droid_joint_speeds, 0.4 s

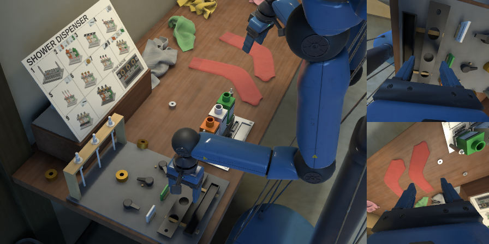R joints 16 -15 140 0 -111 0, 342 -291 1054, 22 -7 -97, 27 96 0, 64. L joints 11 -18 110 0 -92 -100, 320 262 874, 1 -1 -100, 100 2 1, 64. Torso joints 816. Base. Camera -10 925 1910, 32 -63 -71, -89 -46 1

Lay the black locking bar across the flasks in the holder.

[0.00, 0.00, 0.00, 0.00, 0.00, 0.00, 0.32, -0.02, 0.05, -0.29, -0.01, 0.22, 0.00, 0.32, 0.000, 0.000, 0.000, 0.000]
